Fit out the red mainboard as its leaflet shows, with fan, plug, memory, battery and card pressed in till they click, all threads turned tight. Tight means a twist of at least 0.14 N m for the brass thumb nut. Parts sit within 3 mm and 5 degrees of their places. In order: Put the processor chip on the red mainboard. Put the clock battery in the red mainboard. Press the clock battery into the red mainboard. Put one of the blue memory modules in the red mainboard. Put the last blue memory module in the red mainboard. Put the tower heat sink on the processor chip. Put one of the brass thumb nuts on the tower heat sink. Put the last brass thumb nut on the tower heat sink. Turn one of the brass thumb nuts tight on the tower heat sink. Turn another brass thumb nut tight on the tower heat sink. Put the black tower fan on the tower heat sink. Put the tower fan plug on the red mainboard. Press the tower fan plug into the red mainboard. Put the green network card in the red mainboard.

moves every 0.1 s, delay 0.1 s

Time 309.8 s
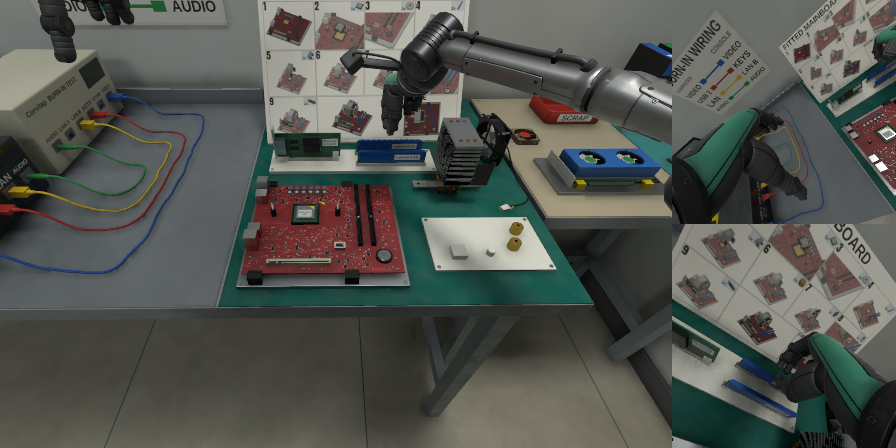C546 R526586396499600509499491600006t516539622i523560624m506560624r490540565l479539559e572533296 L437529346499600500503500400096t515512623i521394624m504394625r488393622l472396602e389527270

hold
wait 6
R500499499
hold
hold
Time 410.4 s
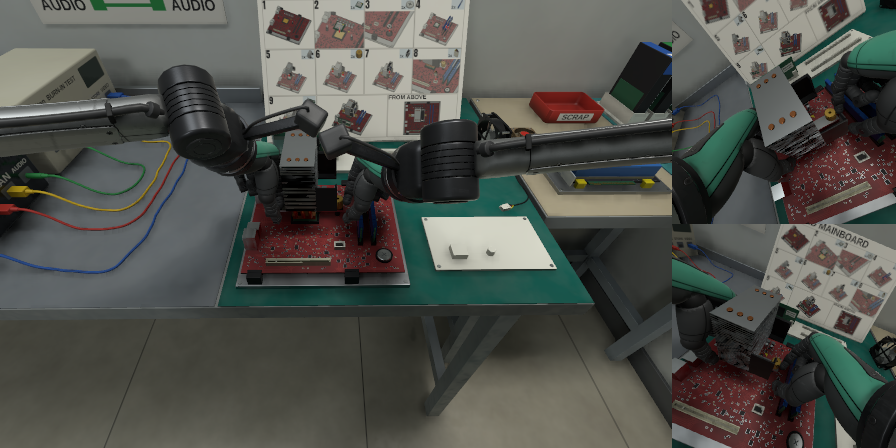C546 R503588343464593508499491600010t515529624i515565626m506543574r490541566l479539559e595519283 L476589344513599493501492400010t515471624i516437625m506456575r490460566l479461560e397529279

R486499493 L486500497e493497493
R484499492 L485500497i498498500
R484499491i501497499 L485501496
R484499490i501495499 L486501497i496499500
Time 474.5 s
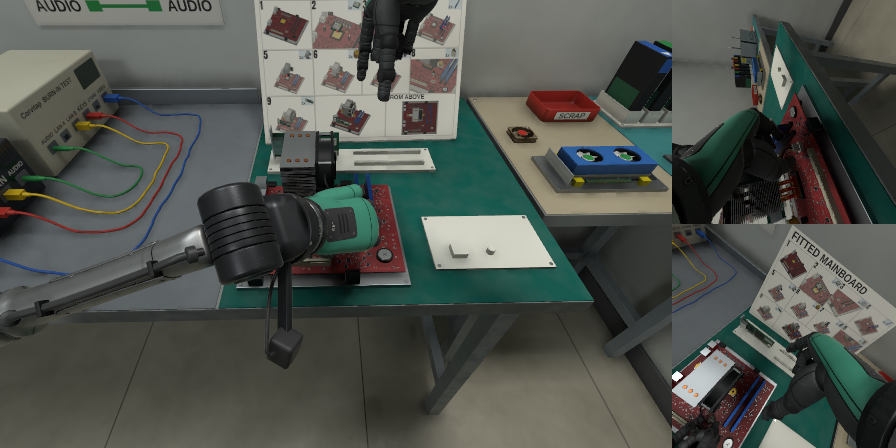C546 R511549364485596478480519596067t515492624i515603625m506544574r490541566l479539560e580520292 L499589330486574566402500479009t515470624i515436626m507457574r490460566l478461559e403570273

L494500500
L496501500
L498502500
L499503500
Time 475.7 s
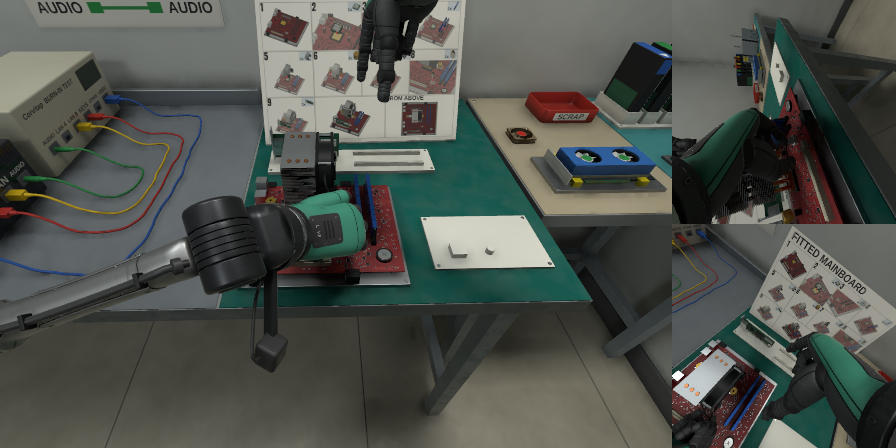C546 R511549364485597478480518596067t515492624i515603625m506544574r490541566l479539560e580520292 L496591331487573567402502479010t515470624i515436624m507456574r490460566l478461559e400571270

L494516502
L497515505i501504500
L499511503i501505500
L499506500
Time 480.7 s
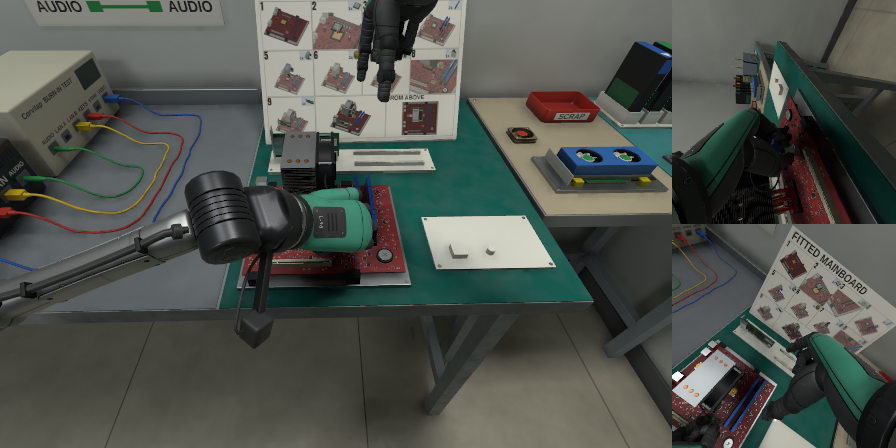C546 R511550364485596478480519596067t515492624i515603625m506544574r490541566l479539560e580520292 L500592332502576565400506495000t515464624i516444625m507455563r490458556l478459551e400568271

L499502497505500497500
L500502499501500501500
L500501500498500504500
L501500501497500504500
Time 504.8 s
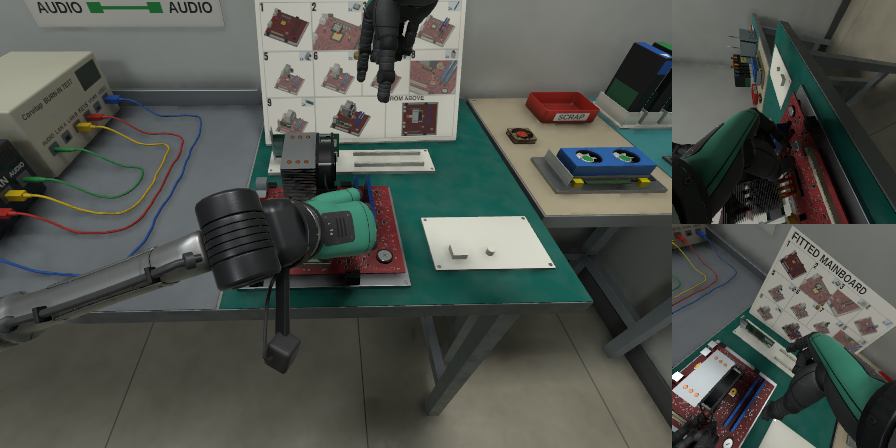C546 R511550364485596478480519596067t515492624i515603625m506544574r490541566l479539560e580520292 L499589329487574566402500481010t515471625i515436626m507456575r490460566l479461560e403570272

hold
L501502500
L501505500
L500507500
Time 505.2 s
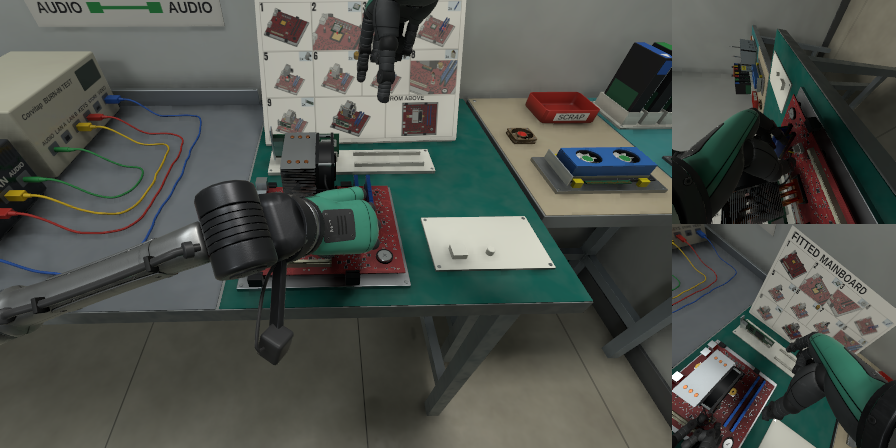C546 R511550364485596478480519596067t515492624i515603625m506544574r490541566l479539560e580520292 L500590330490574567401500485012t515472625i515434626m507456575r490460566l479461560e403570272

L500508500
L500507500
L500504500
hold
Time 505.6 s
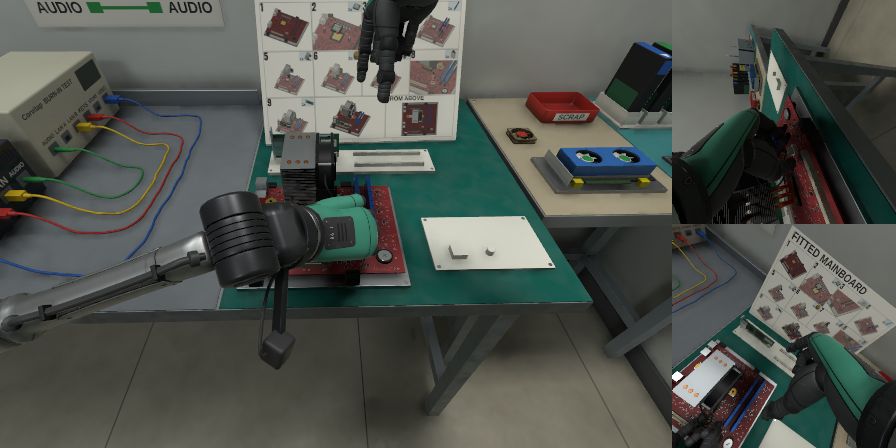C546 R511550364485596478480519596067t515492624i515603625m506544574r490541566l479539560e580520292 L500593330490574567401500485012t515472625i515434626m507456575r490460566l479461560e403571271

hold
Lt500495500i500503500
Lt500493500i500506500
Lt500493500
Lt500494500i500506500
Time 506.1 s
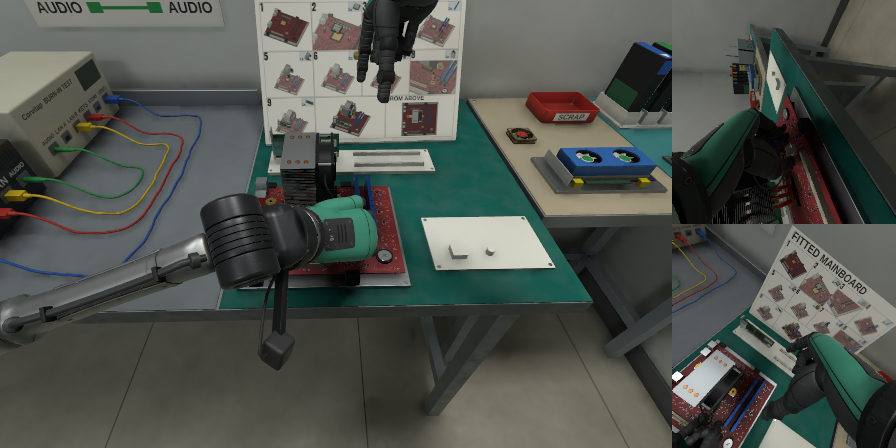C546 R511550364485596478480519596067t515492624i515603625m506544574r490541566l479539560e580520292 L500593330490574567401500485007t515468625i515437626m507456575r490460566l479461560e403571271

Lt501494500i501506500
Lt500499500i501506500
Lt501494498i501505498m500500499
Lt501487495i502511495m500500497r500499498l500500498
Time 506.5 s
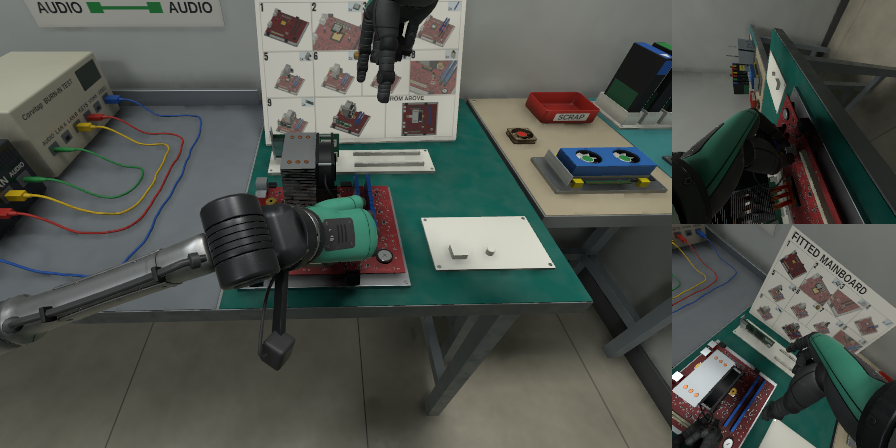C546 R511550364485596478480519596067t515492624i515603625m506544574r490541566l479539560e580520292 L500593330490574567401500485001t515465625i516442627m507456575r490460566l479461560e403571271

Lt502481493i503517493r500500497l501500497
Lt502481493i503517493m500500497r500500497
Li503517493m500500497r500500497l501499497
Lm500500497r500500497
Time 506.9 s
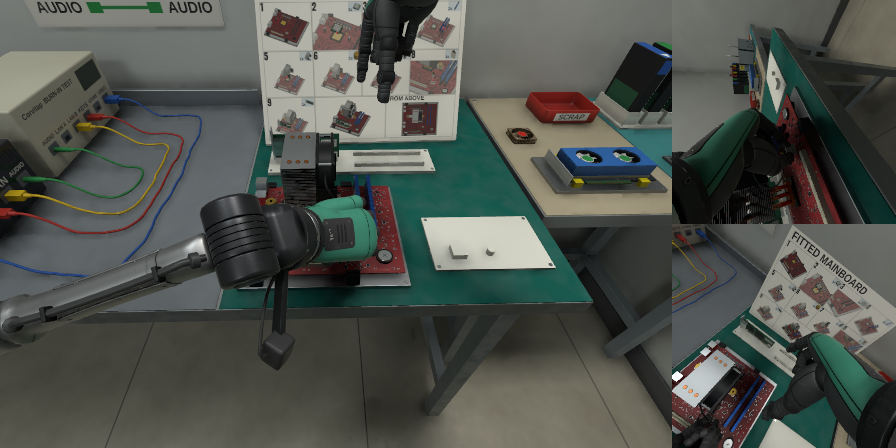C546 R511550364485596478480519596067t515492624i515603625m506544574r490541566l479539560e580520292 L500593330490574567401500485000t515463624i516443626m507456572r490460563l479461557e403571271

Lm500500497r500500497l500500498
Li502517493m500500497r500500497l500500498
hold
Lm500500497r500499497l500499498
hold
L500499499m500500497l500499498
L500498499
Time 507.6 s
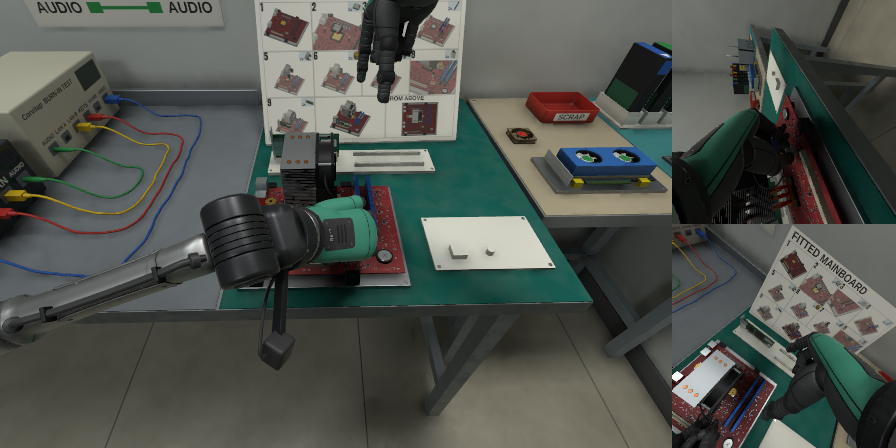C546 R511550364485596478480519596067t515492624i515603625m506544574r490541566l479539560e580520292 L500593330490574567401500485000t515464625i516443625m507456565r490459557l479459552e403571271

L500497499m500499498r499499499l500499499
hold
L500497499
Lr500498499
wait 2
Ri501500500
Rt500499500i503501500m500500511
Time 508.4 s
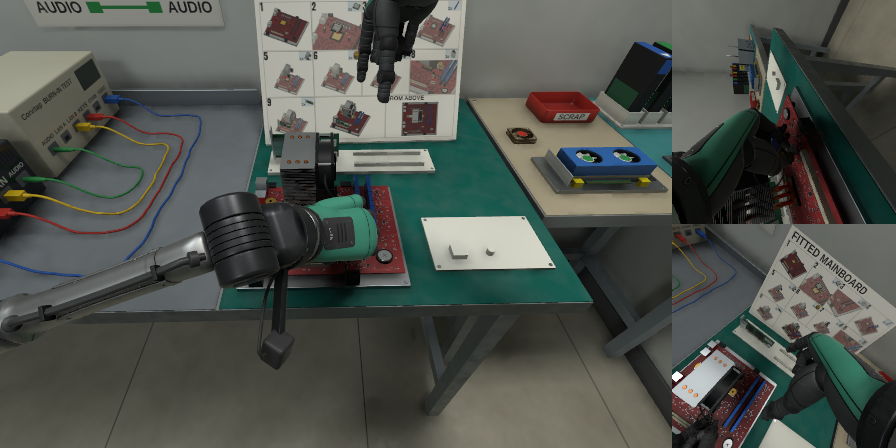C546 R511550364485596478480519596067t515492624i515603625m506544574r490541566l479539560e580520292 L500593330490574566401500485000t515464625i516443625m507455563r490457556l478458551e403571271

Rt500498500i506502500m499510532
Rt500497500i507503500m499539547
Rt500497499m501559536
Rm501545517
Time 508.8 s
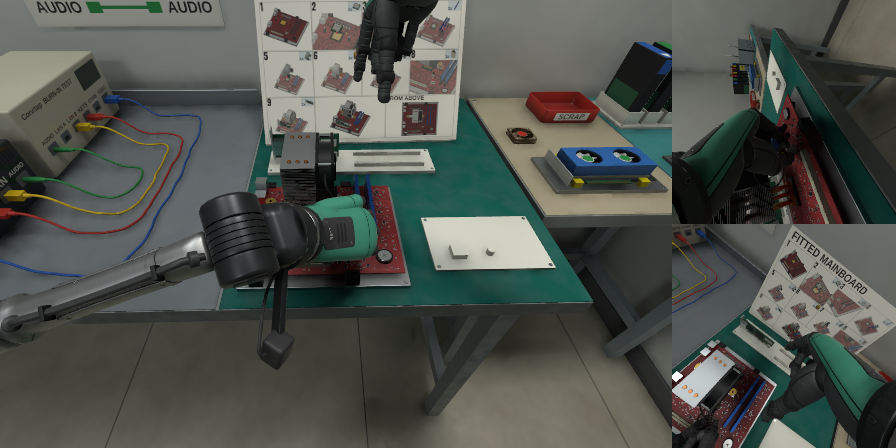C546 R511550364485596478480519596076t515490624i521605624m505555609r490541566l479539560e580520292 L500593330490574566401500485000t515464625i516443625m507455563r490457556l478458551e403571271

Rt500499500i501501500m501527502
Ri501502499
hold
R499500500t500502501i500497501m500499500
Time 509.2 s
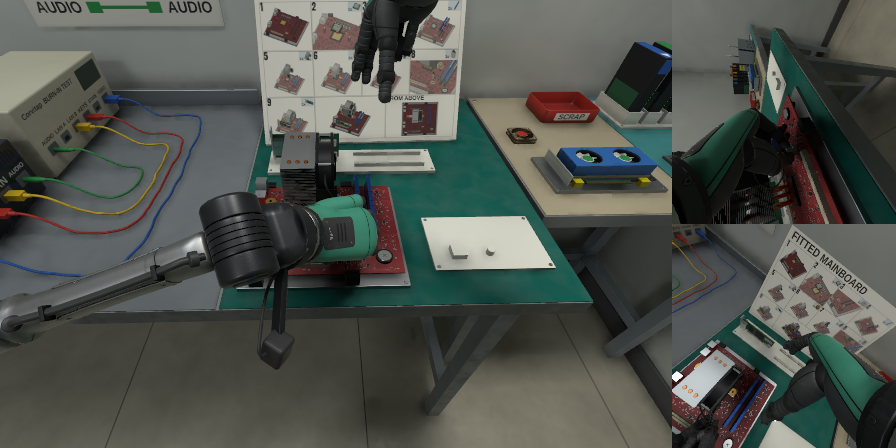C546 R511550364485596478480519596096t515487623i523605625m506605626r490541566l479539560e580520292 L500593330490574566401500485000t515464625i516443625m507455563r490457556l478458551e403571271

R491507507503501498500t500507501i500491501m500493499 L500498499t501486495i502513495m500501502r500501502l500500501
R480516517507503497500t500512501i500485501m500489500 L500500499t500498498i500502498m500502506r500503503l500501503
R470524526509505496500t500514501i500488500m500488500 Lt500507500i499492500m499500507r500502508l500501505
R465528531511506495500i500489500m500488500 L500499498t500509500i499491500m499501508r500502508l501502507
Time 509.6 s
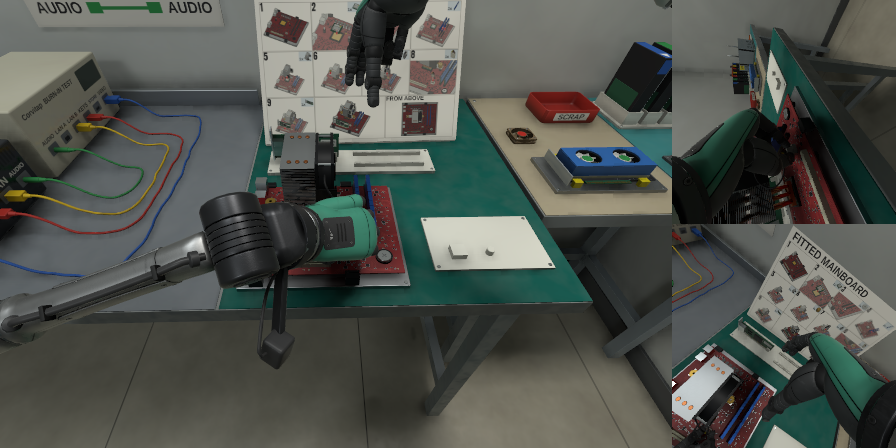C546 R507553368487598483483515597089t515493624i523595626m506599625r490541566l479539560e575521293 L500593331490574567401500485000t515464624i516443625m507456565r490458557l478459552e403571271

R463530533512506495500i500488500m500488500e455506509 L500495492499499500500t500509500i499491500
R463530533513506495500t500503498i500489500m500488500 L498490485496498499500t499504500i499496500m500501504r500500502l501501503
R468528529512506495500t500508499i500489500m500488500 L490480482488495498500t500501500m500500502r500500501
R474527523510505496500t500511500i500488500m500488500 L479471484479492496500t500499500l500500501e489480503
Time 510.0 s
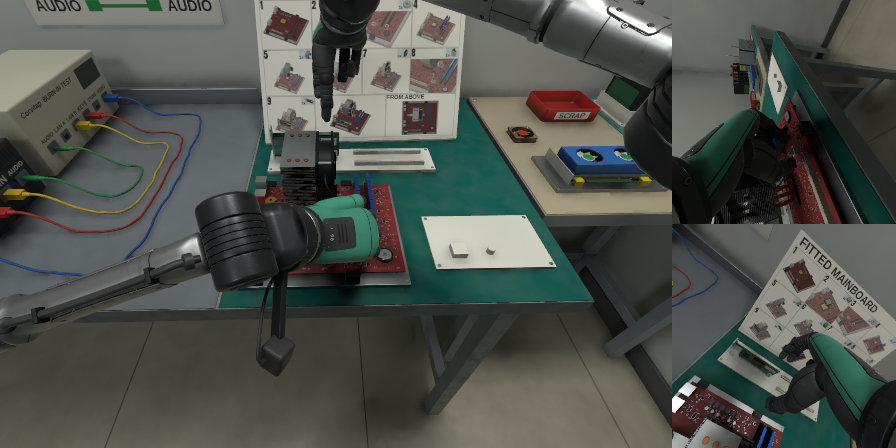C546 R493566382493600498492501600062t515505625i523580626m506583625r490541566l479539560e556524297 L500590327490575565401500484014t515474624i515433625m506457573r490460565l479461559e403571271

R484524515t500512500i500489500m500488500 L464470488475492494500
R493519507503501500500t500511500i500494500m500495500 L451473494475492493500i500501500
R499512502t500511500i500497500m500495500 L446476497476491493500
R500505500501500500500t500501500i500498500 L447475499477490492500
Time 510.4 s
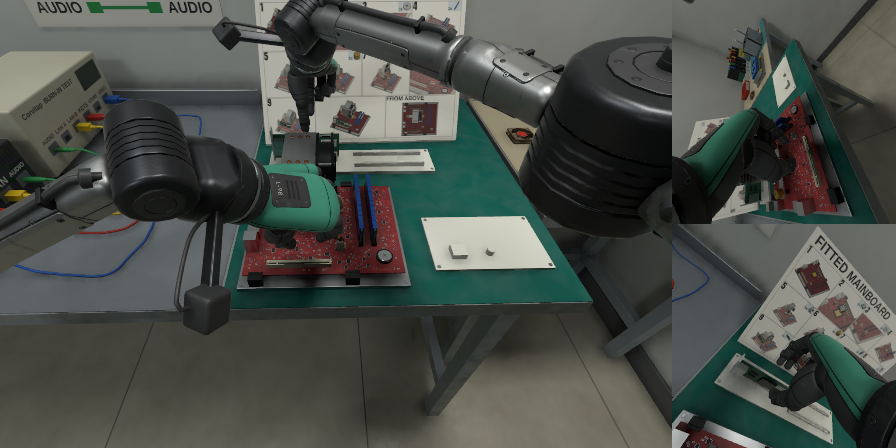C546 R485577390497600507496493600035t515518624i523567626m506570625r490541566l479539560e543530297 L486580321491593537404501473013t515473624i515433625m506457574r490460566l479461560e394563269

Rt501516496i499490497m500489496r500500499l500500498 L453470500480486490500
R500499500t500503500i501500500m500499500r500499500l500499500 L461464501483480488500
Ri500502500m500501500l500500501 L468462503487475487500
Rt501513497i499496499m500495499r500500499l500500499 L470464505490472487500
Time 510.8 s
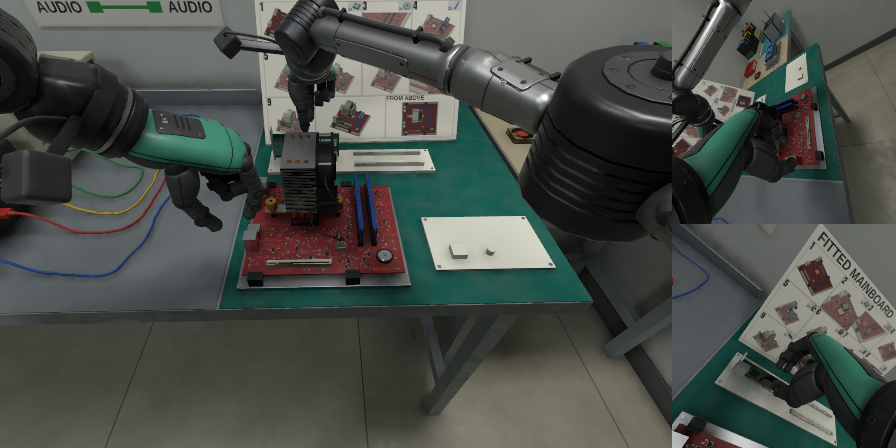C546 R485579390497600508496492600016t516530623i523561624m506562623r490540565l479539559e543531297 L467567320501600508412505453013t515473624i515433625m506457574r490460566l479461560e384555260

Rt500500501i500502500m500502500r500500501l500501500 L465471508494472489500
Rm500503501r500500501 L458478512497472491500
Rt499492502i501505501l500500501 L452487515500474492500
L449493517502476494500
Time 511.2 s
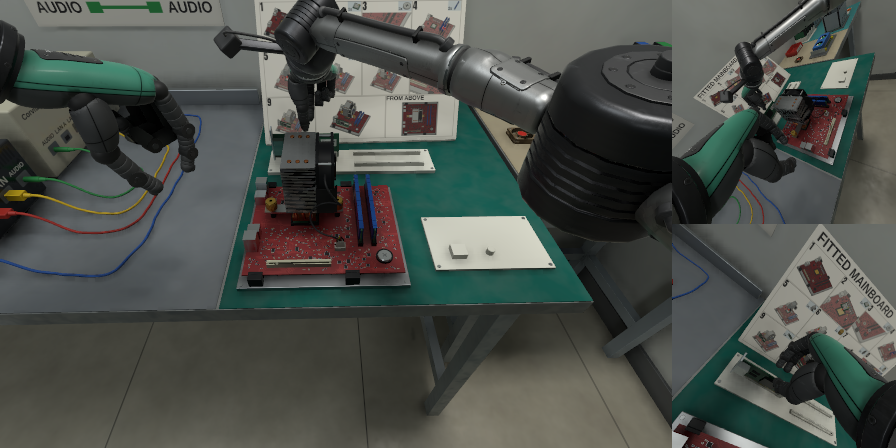C546 R485579390497600508496492600019t515531624i523564625m506565624r490540566l479539559e543531297 L452555323517599502440512421013t515473624i515433625m506457574r490460566l479461560e377549250

L455497515502480497500
L466498511502484498500
L480499507502491499500
L493499502501497500500
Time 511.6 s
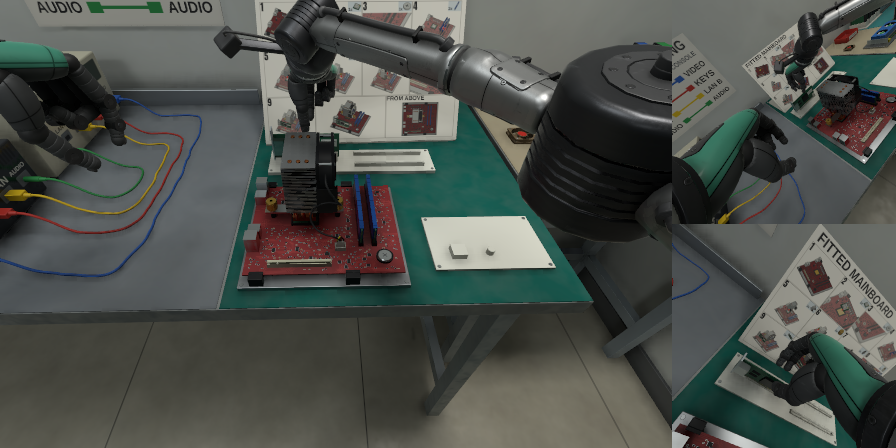C546 R485579390497600508496492600024t515527625i524566625m506566625r490540566l479539560e543531297 L433553330522597511468518407013t515473624i515433625m506457574r490460566l479461560e372541236

L499500500
hold
hold
R500506500
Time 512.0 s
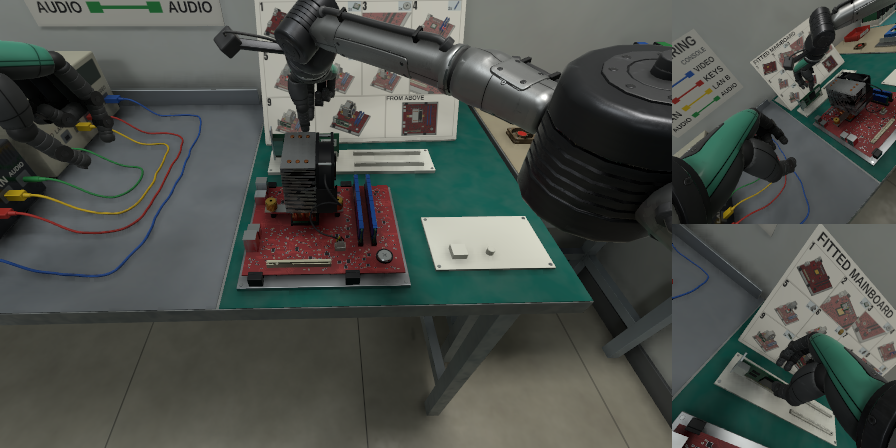C546 R485579390497600508496492600024t515527625i524566625m506566625r490540566l479539560e543531297 L431553330521597512470518406013t515473624i515433625m506457574r490460566l479461560e371539234

R500514502
R500518502499501500500
R499517502
R499511501
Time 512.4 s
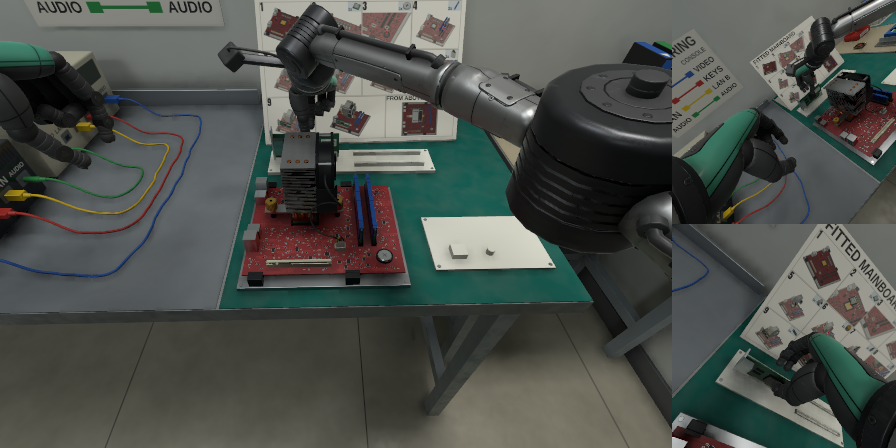C546 R485585391497600507497493600024t515527625i524566625m506566625r490540566l479539560e542533297 L431553330521597512470518406013t515473624i515433625m506457574r490460566l479461560e371539234

hold
hold
hold
Rt500506500i500496500m500496500
Rm500495500
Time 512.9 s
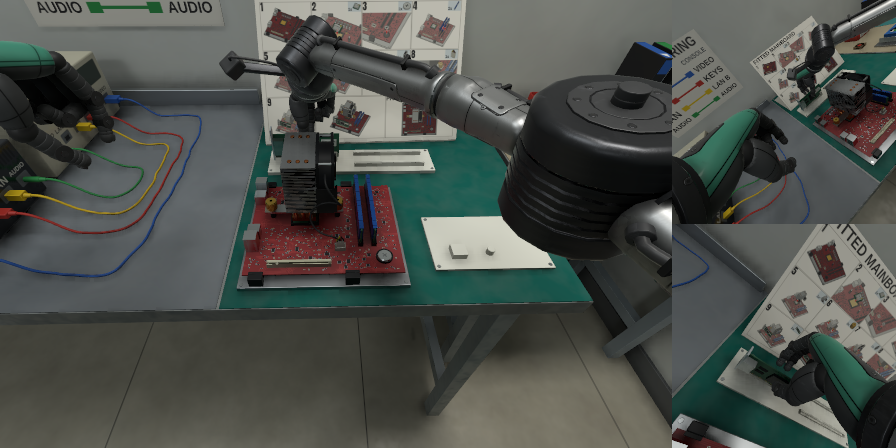C546 R485587391497600507497493600024t515527625i524566625m506566625r490540566l479539560e541535297 L431553330521597512470518406013t515473624i515433625m506457574r490460566l479461560e371539234

Rt500506500i500496500m500495500
Rt500505500i500496500m500495500
Rt500505500i500496500m500495500
Rt500505500i500495500m500495500
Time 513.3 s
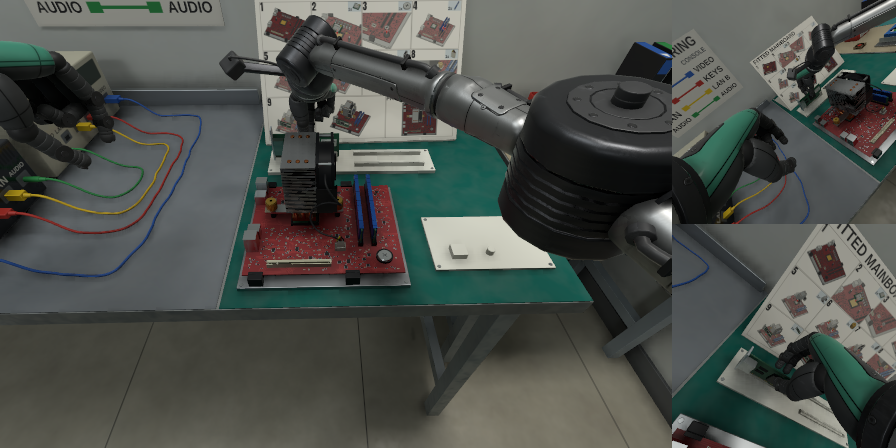C546 R485587391497600507497493600010t515535625i524560625m506560625r490540566l479539560e541535297 L431553330521597512470518406013t515473624i515433625m506457574r490460566l479461560e371539234

Rt500505500i500495500m500495500
Rt500505500i500495500m500495500
Rt500500499i500495500m500500499
Rt502519493i498493497m500492496r500500499l500500499
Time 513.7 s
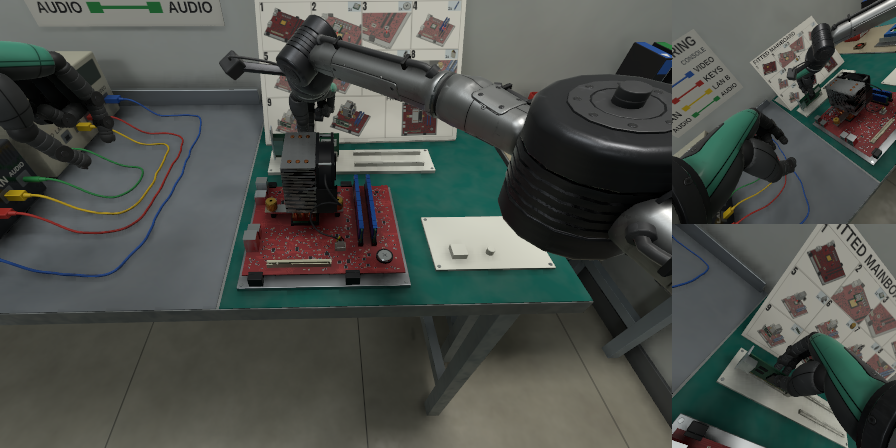C546 R485586391497600507497493600003t515538626i524555626m506555626r490540566l479539560e541535297 L431553330521597512470518406013t515473624i515433625m506457574r490460566l479461560e371539234

Rt505538480i496484492m499483490r500500497l501500497
Rt507546471i495479488m498478487
Ri495477487m498478485r500500497l501500497
Rt507542471m499477485r500500497
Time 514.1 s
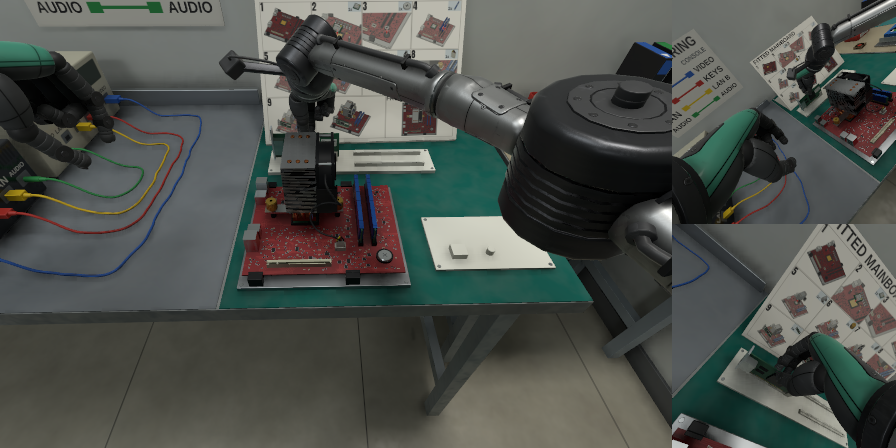C546 R485586391497600507497493600000t515544623i523554625m506554625r490540564l479539557e541535297 L431553330521597512470518406013t515473624i515433625m506457574r490460566l479461560e371540234

Ri495476486r500500497l500500498
Rt507543469m498476484r500500497l500500498
hold
Rt508544468i495475486m498475483r500501497l500501498
R501496500
R501486500t508544467i494474485l500501498
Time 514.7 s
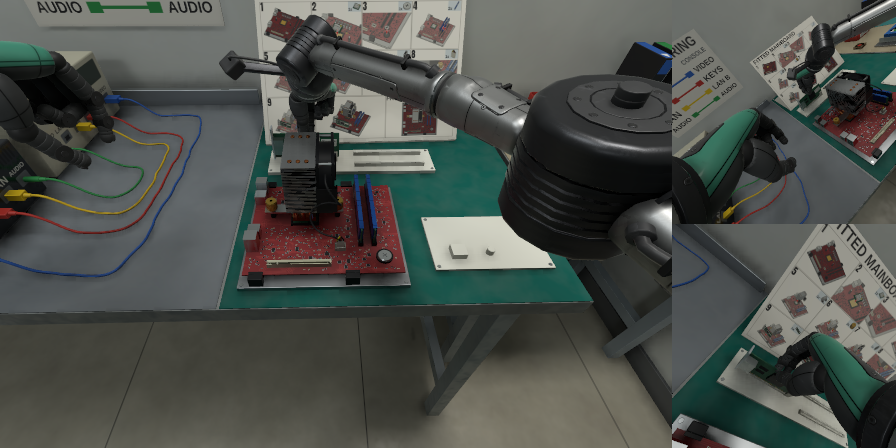C546 R485586391497600507497493600000t515544623i523555625m506554625r491540559l479540554e541535297 L431553330521597512470518406013t515473624i515433625m506457574r490460566l479461560e371539234

R501476500i495474485m498474482r499501499
R500472500
R500472500
R500473500r500501499l500501499
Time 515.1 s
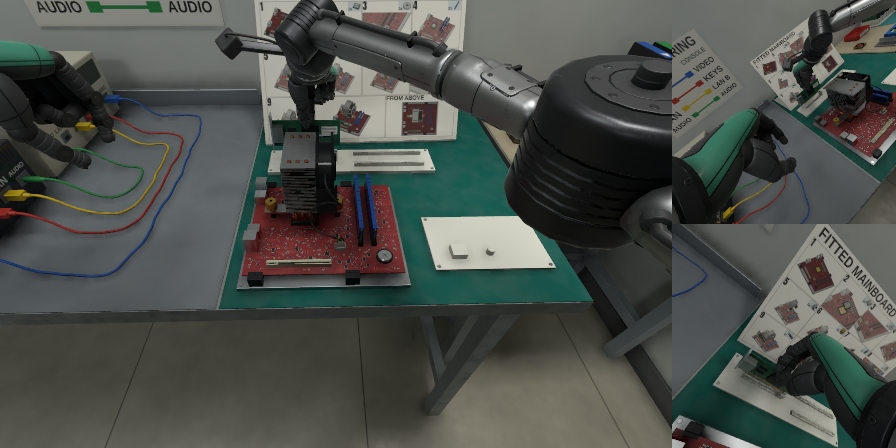C546 R485578391497600507497493600000t515544623i523554625m506554625r490541557l478541552e541531297 L431553330521597512470518406013t515473624i515433625m506457574r490460566l479461560e371539234

R500472500
R501473499
R501473499
R501473500500501500500
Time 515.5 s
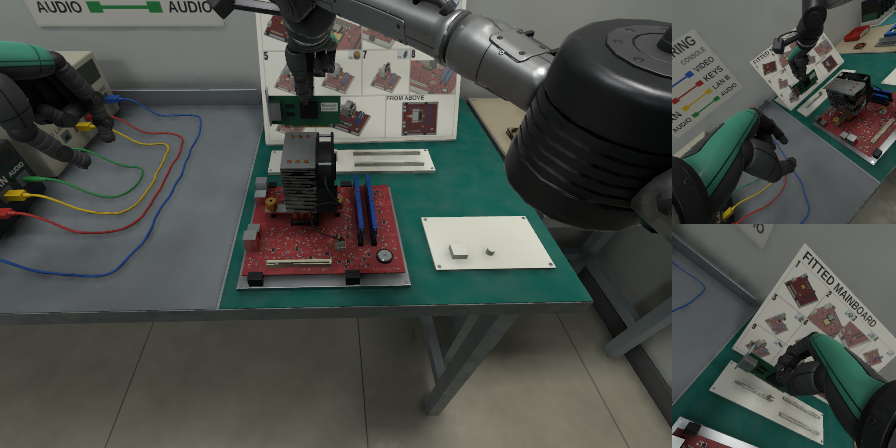C546 R486565391497600507497493600000t515544623i523555625m506554625r490542556l478542551e539525296 L431553330521597512470518406013t515473624i515433625m506457574r490460566l479461560e371539234

R500473499
R500474497
R501475494
R502477490
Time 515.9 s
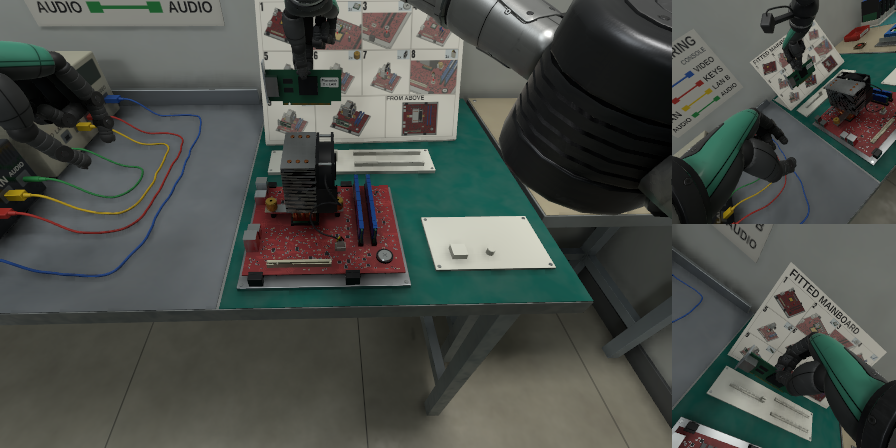C546 R486556391497600507497493600000t515544623i523555625m506554625r490542556l478542551e537522295 L431553330521597512470518406013t515473624i515433625m506457574r490460566l479461560e371539234

R502480484
R501484477e528486501
R501487468
R501493455
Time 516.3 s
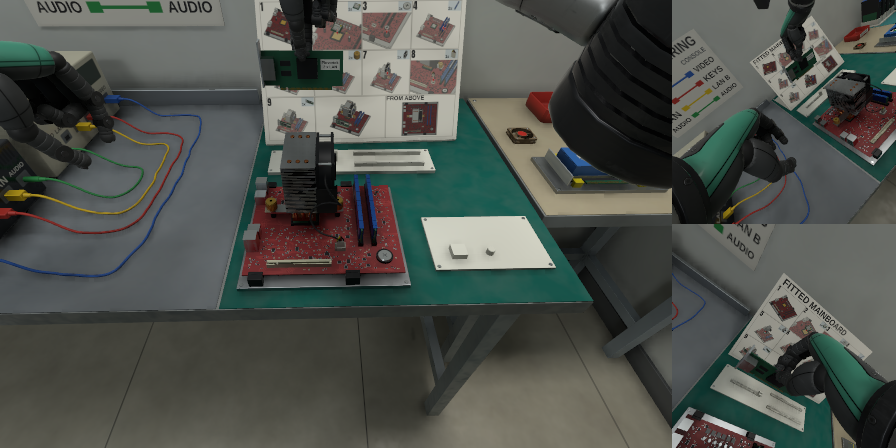C546 R486547384497600507497492600000t515544623i523555625m506554625r490542556l478542551e545517295 L431553330521597512470518406013t515473624i515433625m506457574r490460566l479461560e371539234

R501497445499499500500
R502499440e539493495
R502499438e532490493
R501500437e526492494
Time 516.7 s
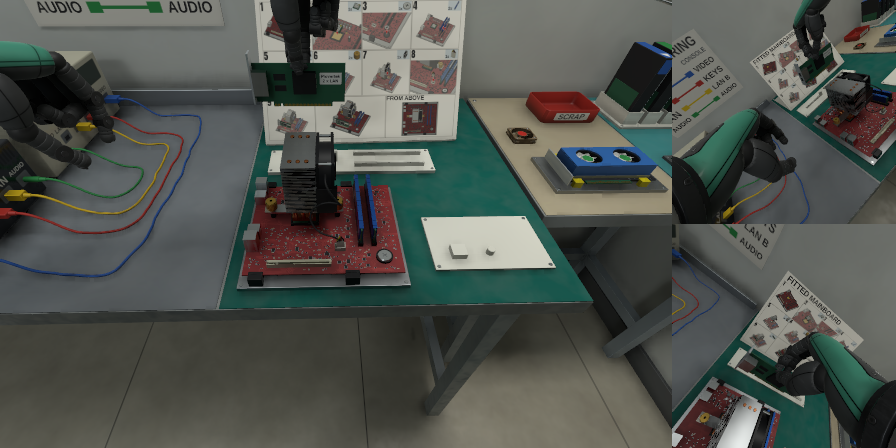C546 R487544363497600508497492600000t515544623i523555625m506554625r490542556l478542551e563513294 L431553330521597512470518406013t515473624i515433625m506457574r490460566l479461560e371539234

R500500438t507544468m498474481r500501499e520493493
R500503440498500501500e516494494 Le500497500
R501508446e512498496
R501518457e508501498
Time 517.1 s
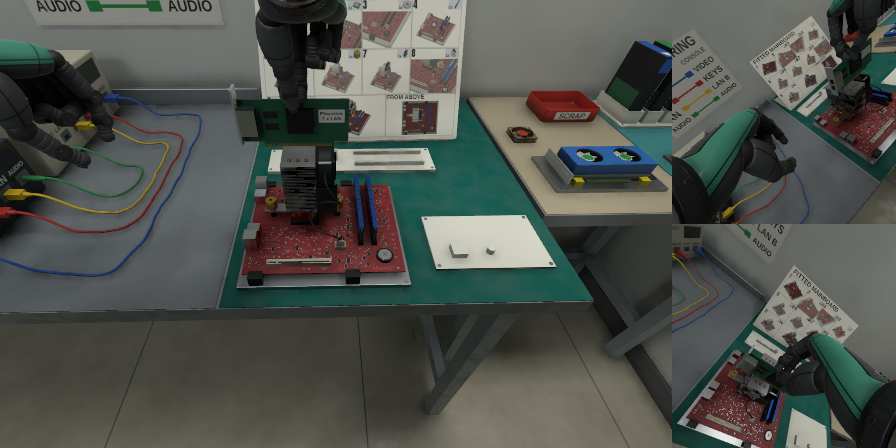C546 R487544336497600508497492600000t515544623i523554625m506554625r490543556l478542551e572509291 L431552330521597512470518406013t515473624i515433625m506457574r490460566l479461560e371539234

R499532470
R498545485499499499500
R499552495
R499550499e500520506
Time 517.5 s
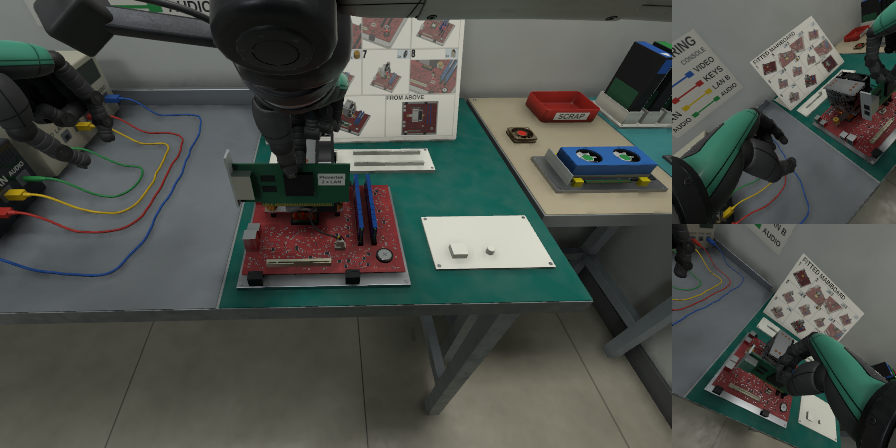C546 R487560323497600507496493600000t515544623i523554625m506554625r490543556l478542551e575516292 L431552330521597512470518406013t515473624i515433625m506457574r490460566l479461560e371539234

R499541500e499517505
R499528500e499511503
R500517500
hold
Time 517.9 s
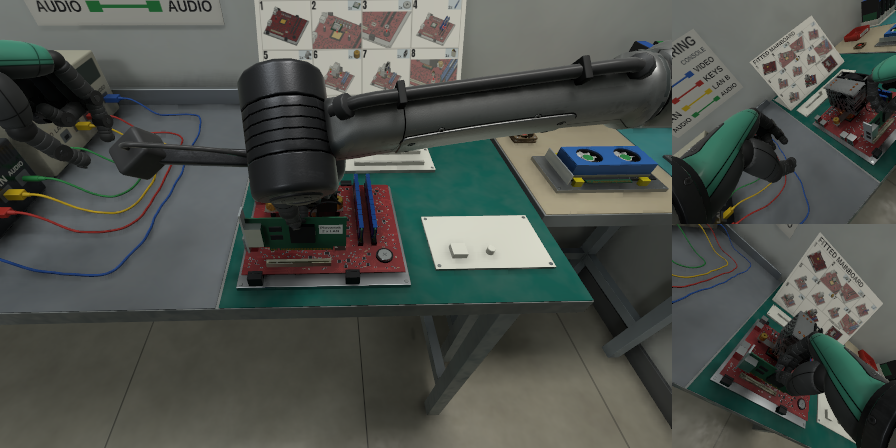C546 R487575322497600507496493600000t515544623i523554625m506554625r490543556l478542551e574520294 L431553330521597512470518406013t515473624i515433625m506457574r490460566l479461560e371539234

hold
R500499500
hold
R500502500500499501500
R500506499500498502500
